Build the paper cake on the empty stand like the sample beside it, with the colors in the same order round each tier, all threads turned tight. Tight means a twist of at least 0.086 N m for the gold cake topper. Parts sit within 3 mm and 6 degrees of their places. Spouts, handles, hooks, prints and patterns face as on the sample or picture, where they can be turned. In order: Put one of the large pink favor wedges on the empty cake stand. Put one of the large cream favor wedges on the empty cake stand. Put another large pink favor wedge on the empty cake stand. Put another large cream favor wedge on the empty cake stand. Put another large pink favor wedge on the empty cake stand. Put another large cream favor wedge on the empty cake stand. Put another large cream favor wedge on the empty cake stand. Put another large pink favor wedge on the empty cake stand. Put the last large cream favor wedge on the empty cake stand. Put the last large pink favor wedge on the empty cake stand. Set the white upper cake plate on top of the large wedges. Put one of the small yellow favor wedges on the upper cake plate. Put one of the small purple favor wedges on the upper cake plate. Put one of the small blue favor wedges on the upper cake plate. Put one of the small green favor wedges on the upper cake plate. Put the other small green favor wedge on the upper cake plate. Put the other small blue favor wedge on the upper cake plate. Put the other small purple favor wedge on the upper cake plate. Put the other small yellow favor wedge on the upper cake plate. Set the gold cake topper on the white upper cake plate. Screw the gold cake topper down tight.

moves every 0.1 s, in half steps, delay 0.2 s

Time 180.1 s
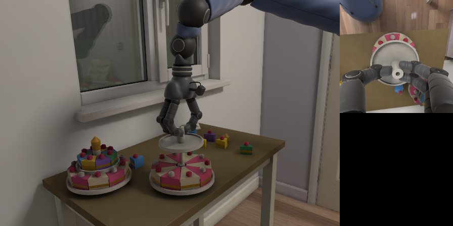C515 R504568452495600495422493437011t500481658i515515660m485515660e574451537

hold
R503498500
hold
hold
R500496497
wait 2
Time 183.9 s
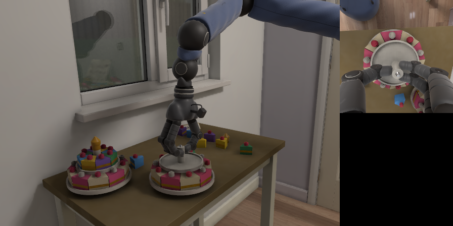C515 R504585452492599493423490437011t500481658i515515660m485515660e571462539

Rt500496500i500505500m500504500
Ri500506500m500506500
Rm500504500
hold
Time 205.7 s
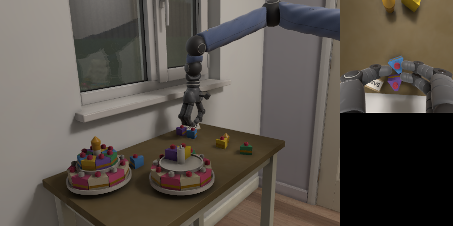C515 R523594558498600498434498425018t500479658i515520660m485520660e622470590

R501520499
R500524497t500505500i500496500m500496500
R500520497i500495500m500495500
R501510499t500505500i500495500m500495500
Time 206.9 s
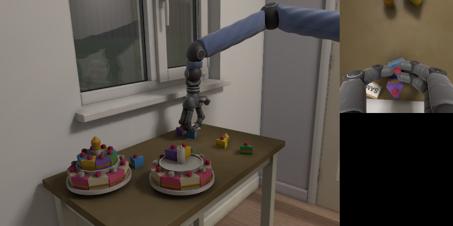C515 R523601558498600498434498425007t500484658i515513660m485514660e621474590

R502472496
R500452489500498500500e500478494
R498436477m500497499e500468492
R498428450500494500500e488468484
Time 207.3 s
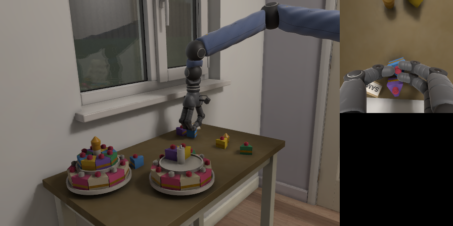C515 R523597558498600498434497425006t500485658i515513659m485513659e622471590

R497432426501490499500e480466478
R497446408501486499500e469470472
R494460396499482499500t500503499i500497499e460478469
R494470391499478499500e453482464
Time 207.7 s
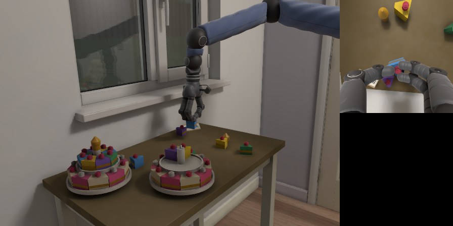C515 R522585549498600498437497422006t500485658i515513659m485513659e620465587

R494474391500474500500m500497499e452478460
R494476391500468500500t500502499i500498500m500498500e451480458
R496474389499464499500e451480456
R496476389499462499500t500503499m500497499e451480453
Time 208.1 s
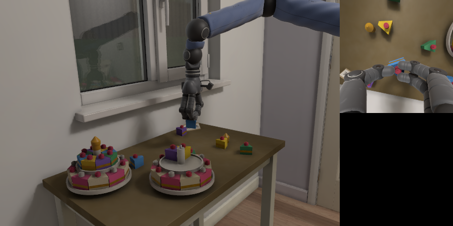C515 R520578524499600499453498412005t500485658i515512660m485513660e608458577

R494476388499462499500e451480450
R493474389499462501500e450480446
R494476391499462501500e451480444
R496476389500466500500e450480440
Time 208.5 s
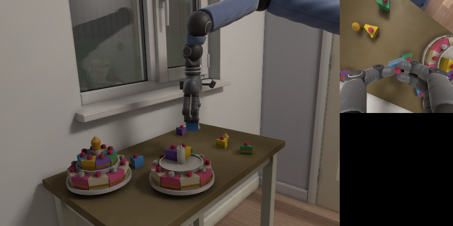C515 R518574503500600498475498403005t500485658i515512660m485513660e600454568

R496476389499470499500e452482436
R494480391499474499500e452486436
R494488394499478501500e453492437
R495502409499482501500
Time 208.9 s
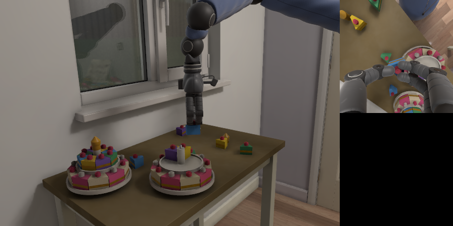C515 R516569477500600498503498400005t500485658i515512660m485513660e587447551

R497516429500486500500
R499520457499490499500
R499518482
R503512497499498501500i500497498
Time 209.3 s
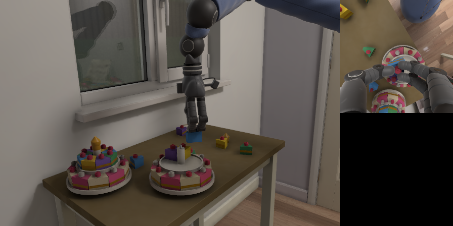C515 R515570461501600498515498401005t500485658i515512660m485513660e580447542

hold
R501498499
hold
hold
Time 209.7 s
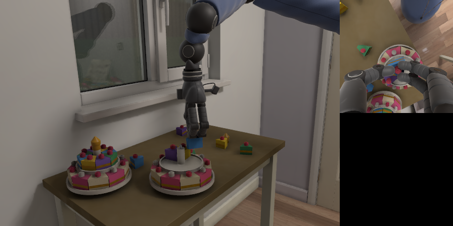C515 R515573459500600497517497402005t500485658i515512660m485513660e578449541

hold
hold
hold
R502506496503500503500
R500514497503502506500
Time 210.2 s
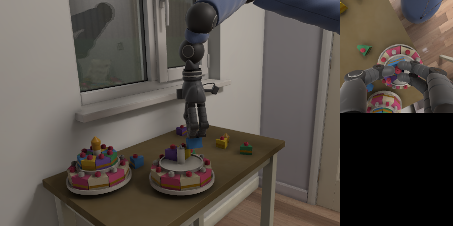C515 R515573459500600497517497402005t500485658i515512660m485513660e578449541

R497528497503502506500
R493538498503500506500e487522495
R493536495e486520494
R496524496t500502499i500498500e489518497
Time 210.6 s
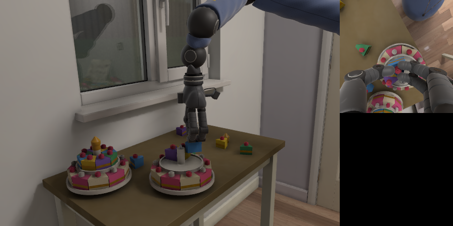C515 R514579459497600499517500401005t500485658i515512660m485513660e576452540

R500514497t500501500i500499500m500499500e493516501
R503510497t500499500i500501500m500501500e496512501
Rt500498500i500502500m500502500
Rt500496500i500504500m500504500
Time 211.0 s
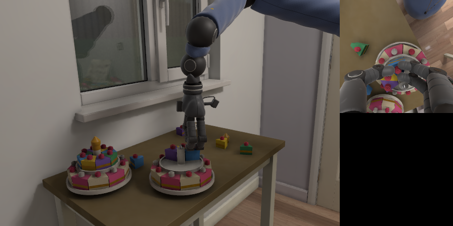C515 R513583459496600500517500401005t500485659i515512660m485513660e575454540

R500498497t500496500i500504500m500504500
hold
Ri500503500m500502500
hold
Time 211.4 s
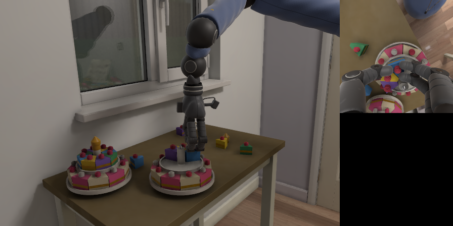C515 R513583459496600500517500401013t500481659i515516660m485517660e575454540

hold
R503496497
R503492497
R501486499
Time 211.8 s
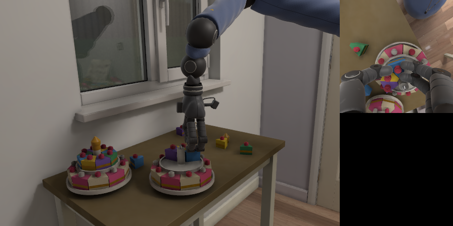C515 R513583459496600500517500401016t500480659i515518660m485518660e575454540

R503478500t500499500i500502500m500502500
R508466503
R521464514i500501500
R540472531t500499500
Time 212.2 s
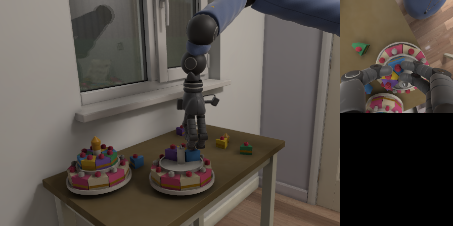C515 R513580459496600499517500401017t500480659i515519660m485519660e576453540

R558486548e544494557
R574498560499498499500e554498567
R581510564500496497500e558506574
R582518565500494497500e558512572
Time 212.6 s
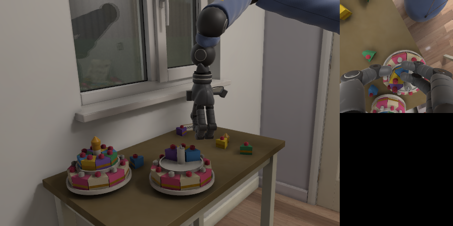C515 R525576468496600499517500401019t500479658i515520660m485520661e586449552

R582520565500492497500
R582520565499492496500
R581524567499492496500
R580526565502492496500e565524565
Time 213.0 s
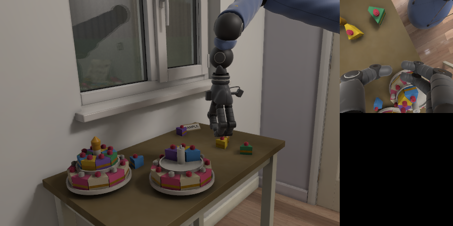C515 R541580481497600498522499402019t500479658i515520660m485520661e596451563

R580528563502492496500e566522559
R578530561500494497500e570530561
R571532557500496497500e567534558
R559532546500496497500e556534546
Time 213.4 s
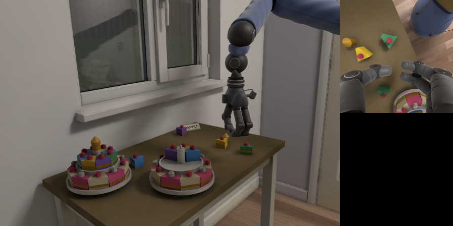C515 R560587497499600498528498404019t500479658i515520660m485520661e615458581

R543526531500496497500e538526530
R523518516e522518518
R511512506e508514509
hold
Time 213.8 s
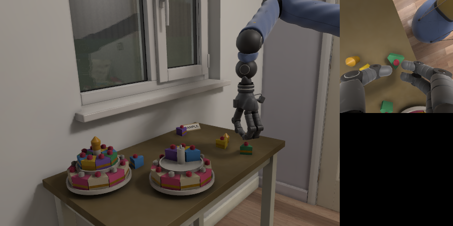C515 R569593504500600497530497405019t500479658i515520660m485520661e623462587

R500500497
hold
hold
hold
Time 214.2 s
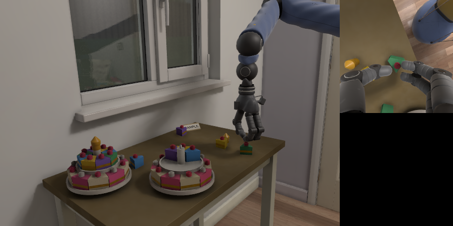C515 R570594505501600497530497405019t500479658i515520660m485520661e623463588

R501504499
R501512499
R500522497
R500524497t500504500i500495500m500495500
R500520497t500505500
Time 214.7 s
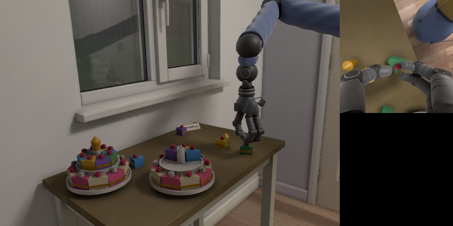C515 R570597505501600497530497405019t500479658i515520660m485520661e623464588

R501510499i500495500m500494500e502524509
R501502499t500504500i500495499m500494499e505520509
Rt500503500i500495499m500494499e505512506
Rt500498500i500499500m500495500
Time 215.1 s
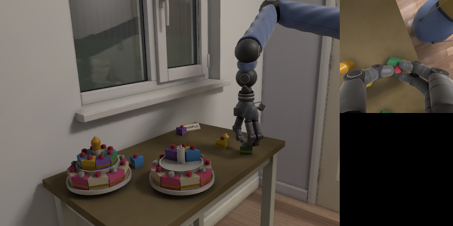C515 R569601505501600497530497405008t500484659i515515660m485514660e621469589

Rt500500499i500499499m500500499
Rt500502498i500498499m500499499
hold
hold
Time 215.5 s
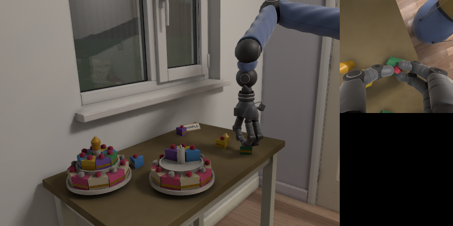C515 R569601505501600497530497405007t500483658i515513660m485512660e621469589

Rt500503499i500497499m500498499
R500492497
R500484497t500503499
R500468494500498500500t500504499m500497499
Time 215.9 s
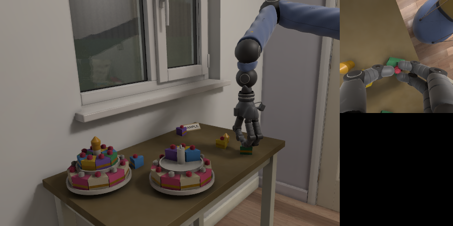C515 R569600505501600497530497405006t500484658i515513660m485512660e621469589

R498450491500496500500i500497499
R488440484500490500500
R478440474501480499500i500496498
R469446463501472499500t500504498
